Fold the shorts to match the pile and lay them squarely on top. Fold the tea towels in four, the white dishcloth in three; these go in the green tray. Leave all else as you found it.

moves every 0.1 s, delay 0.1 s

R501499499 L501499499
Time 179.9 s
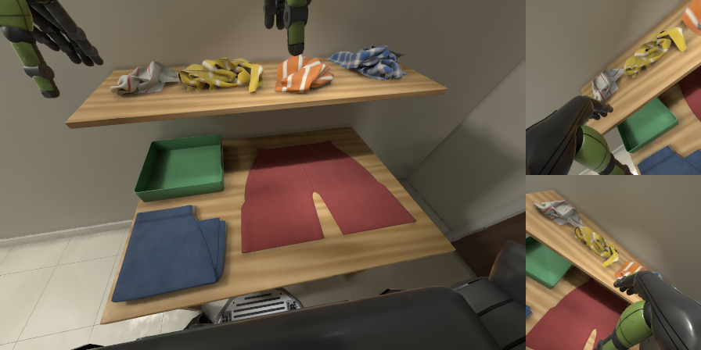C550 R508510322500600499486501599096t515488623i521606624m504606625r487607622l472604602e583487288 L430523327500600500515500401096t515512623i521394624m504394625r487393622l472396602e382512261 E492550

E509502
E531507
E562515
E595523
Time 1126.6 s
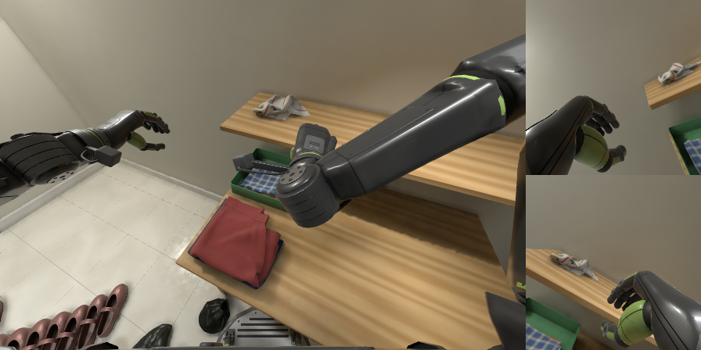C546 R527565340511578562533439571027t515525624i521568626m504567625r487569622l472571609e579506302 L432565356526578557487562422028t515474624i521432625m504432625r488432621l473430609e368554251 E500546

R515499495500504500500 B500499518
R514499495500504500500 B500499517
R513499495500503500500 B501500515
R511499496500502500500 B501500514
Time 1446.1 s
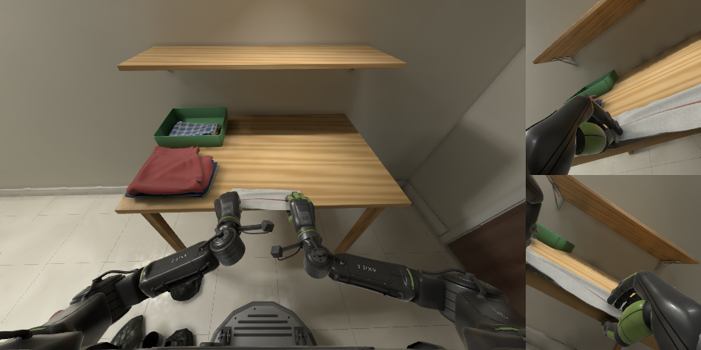C546 R525632345485570570500429571026t515527624i521567625m504568625r487568622l473570609e604606271 L478628345500585552525551417000t512444620i522445627m503455624r487453622l472451610e413616272 E500546

Rr501500499
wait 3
R499500500r499500501
R499501500
hold
Rm500499499
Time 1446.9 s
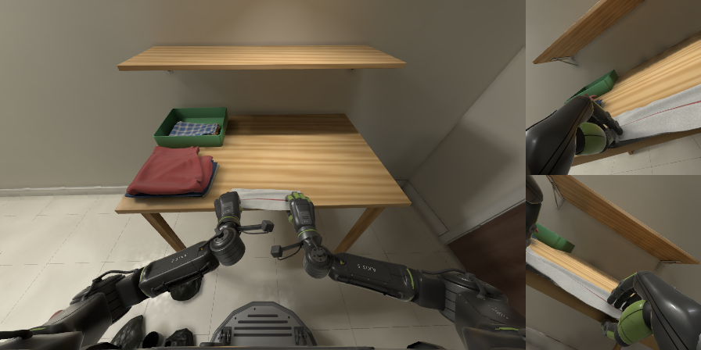C546 R525632345485570570500429571026t515527624i521567625m504568626r487568622l473570609e604606271 L478628345500585552525551417000t512444620i522445627m503455624r487453622l472451610e413616272 E500546

R500501499501500500500
R500502499503500500500m500498499
R499502499505500500500r501500499
R499501498505500500500m500498500
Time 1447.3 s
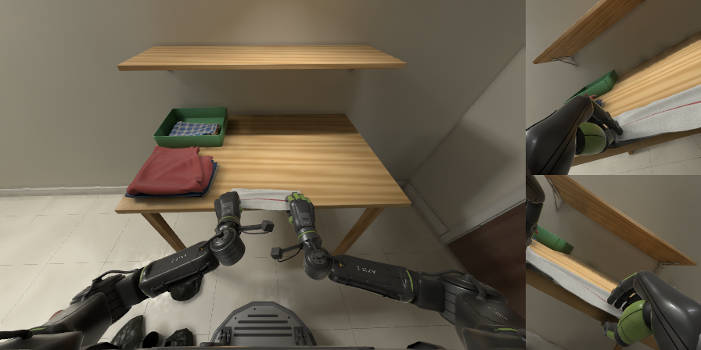C546 R525632345485566573500426567026t515527624i521567625m504568625r487568622l473570609e604607270 L478628345500585552525551417000t512444620i522445627m503455624r487453622l472451610e413616272 E500546

R500501498504500500500
R500501499504500500500m500498500
R499502499505500500500
R500502498505500501500
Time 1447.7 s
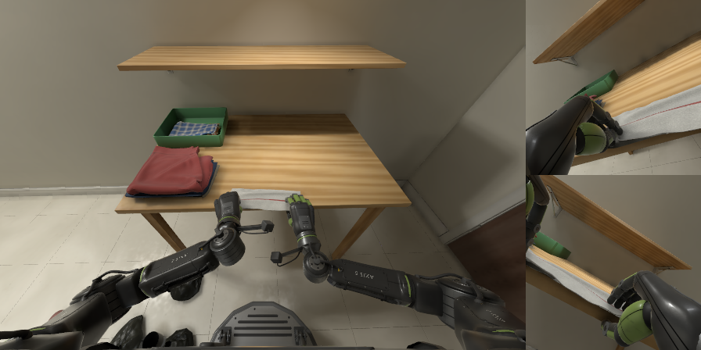C546 R525633345485561578500421562026t515527624i521567625m504568625r488568621l473570609e603608268 L478628345500585552525551417000t512444620i522445627m503455624r487453622l472451610e413616272 E500546

R500501498505500500500m500497499
R500501499505500500500r499499501
R499501499505500500500
R499501498504500500500
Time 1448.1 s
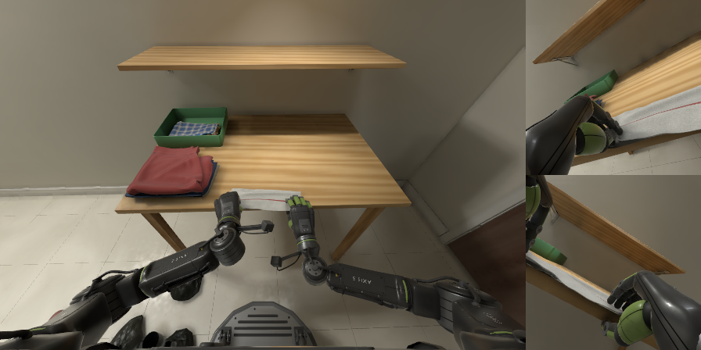C546 R525633344485555582500417555025t515527624i521567625m504568625r487568622l473570609e602609267 L478628345500585552525551417000t512444620i522445627m503455624r487453622l472451610e413616272 E500546

R500501499504500500500
R500502499505500500500r500500499
R500502499505500500500
R500501499504500500500
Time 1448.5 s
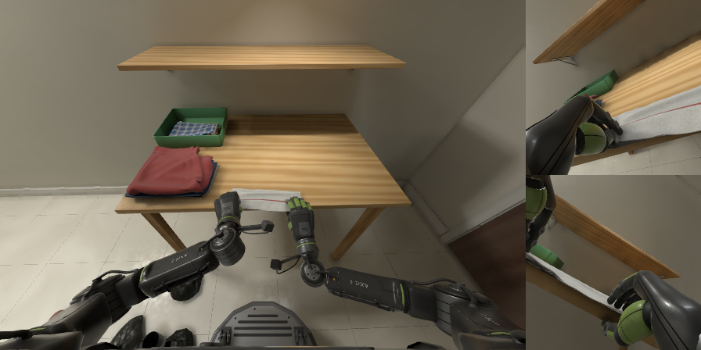C546 R525633344485549586500413549026t515527624i521567625m504568625r487568621l473570609e601610266 L478628345500585552525551417000t512444620i522445627m503455624r487453622l472451610e413616272 E500546

Rr501499500
R499500499501500500500m500497500
hold
hold
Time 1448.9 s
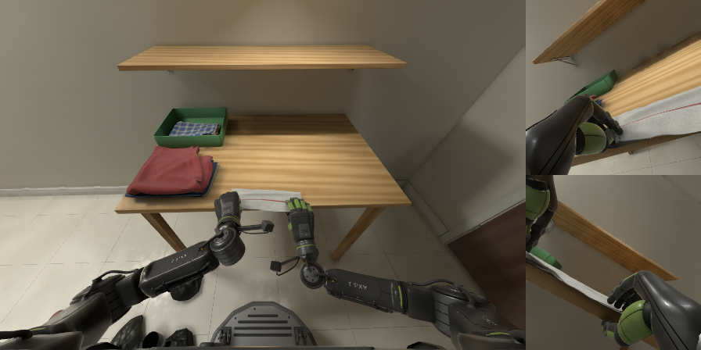C546 R525634344485546587500412547026t515527624i521567625m504568626r488568622l473570609e601610266 L478628345500585552525551417000t512444620i522445627m503455624r487453622l472451610e413616272 E500546

R500500500r499500500
hold
Rm501497499
hold
R500501500r500499500
R500501499m500497498
hold
R499500498
R500500498m500496499
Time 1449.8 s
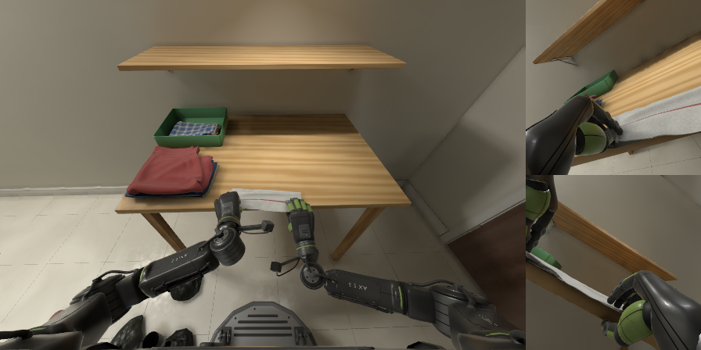C546 R525634343485546587500412547026t515527624i521567625m504568625r487568622l473570609e601611266 L478628345500585552525551417000t512444620i522445627m503455624r487453622l472451610e413616272 E500546

R500500498r501499500
hold
R500500499
hold
